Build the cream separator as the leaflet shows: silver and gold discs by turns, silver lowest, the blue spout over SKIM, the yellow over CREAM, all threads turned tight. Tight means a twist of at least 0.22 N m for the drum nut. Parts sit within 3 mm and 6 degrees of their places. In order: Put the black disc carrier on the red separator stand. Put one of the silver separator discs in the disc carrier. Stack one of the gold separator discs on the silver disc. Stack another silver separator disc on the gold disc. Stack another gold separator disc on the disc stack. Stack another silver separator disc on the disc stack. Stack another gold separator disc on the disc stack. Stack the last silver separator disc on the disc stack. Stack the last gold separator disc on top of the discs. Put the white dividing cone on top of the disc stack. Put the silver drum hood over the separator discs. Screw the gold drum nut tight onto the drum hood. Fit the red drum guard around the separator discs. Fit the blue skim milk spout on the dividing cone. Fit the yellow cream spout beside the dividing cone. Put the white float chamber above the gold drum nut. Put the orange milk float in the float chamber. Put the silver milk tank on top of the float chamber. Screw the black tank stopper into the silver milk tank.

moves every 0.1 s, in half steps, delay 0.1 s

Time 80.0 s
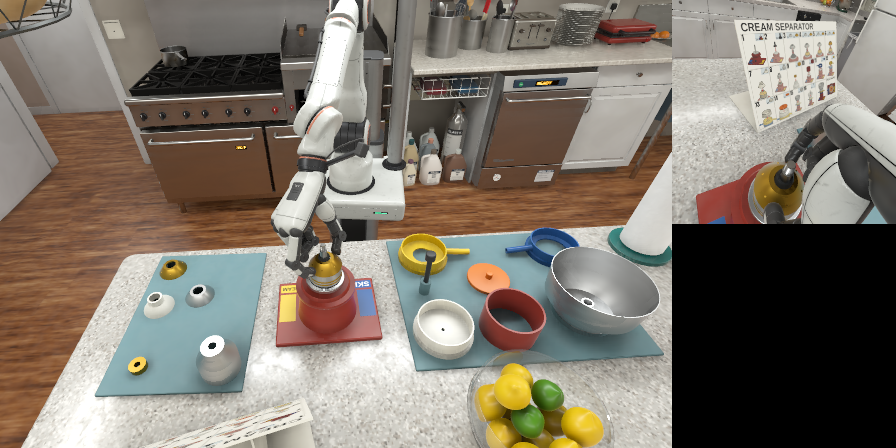C539 R489642387530594482435506424036t523527663i522605663m509564590r485561580l469559573e507545522

hold
hold
hold
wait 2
R498500500
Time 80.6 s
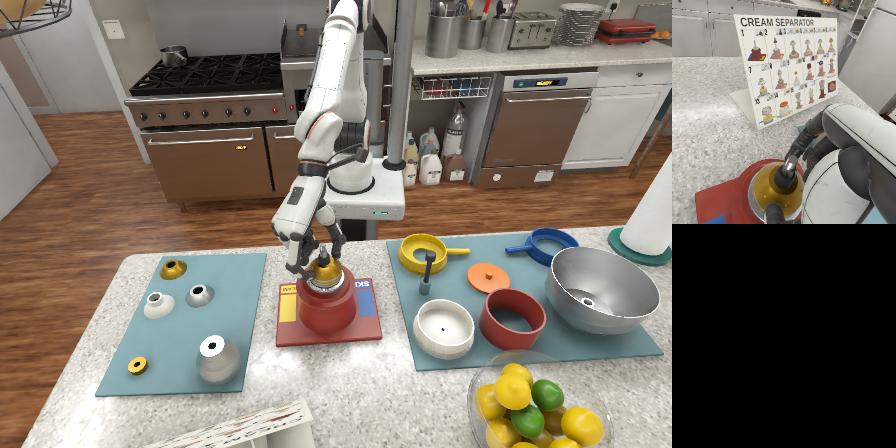C539 R489643387530594482435506424036t523527663i522605663m509564590r485561580l469559573e507545522

R496500501
hold
Rt503525493i503477492m500500499r500500499
hold
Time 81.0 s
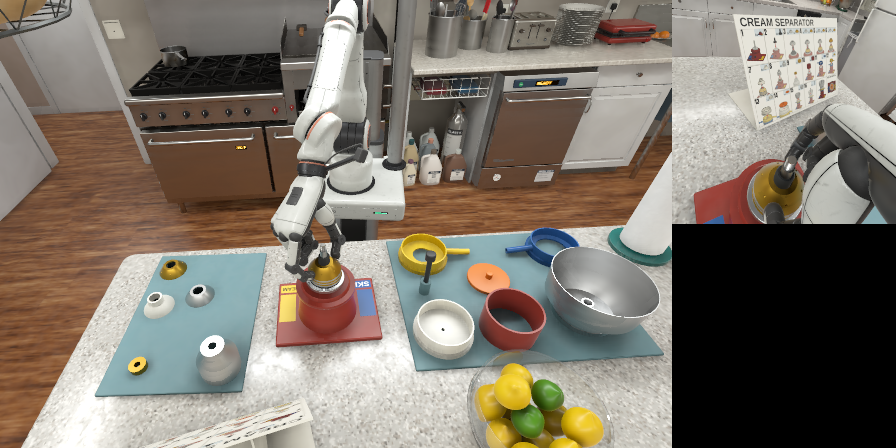C539 R489643387530594482435505424036t523527663i522605663m509564589r485561580l469559573e506545522

Rt502519495i502483495
Rt500506499i501494499
R500502502t499499501i500500501m500500501r500500501
Rt499498503i500502503
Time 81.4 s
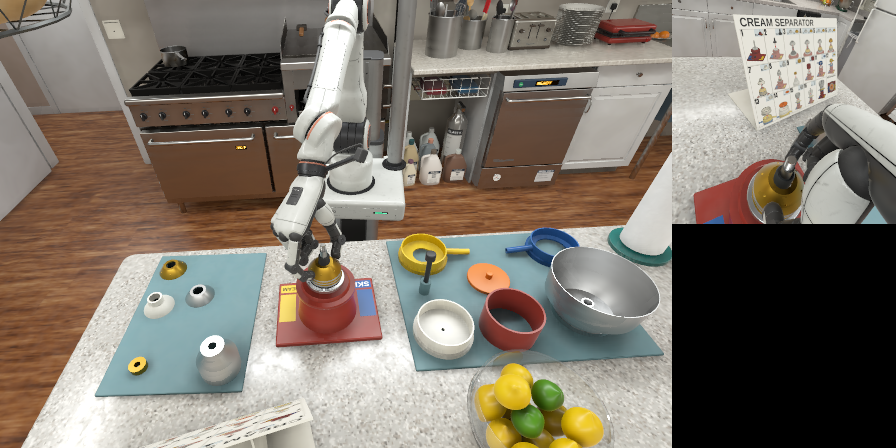C539 R489643387530594481435505424036t524527663i522605663m509564589r485561580l469559572e506545522

R500504502t499499504i500503505
R500502500t500499505i500502505
R500496500i500501504
R500478502t500500502i500500503
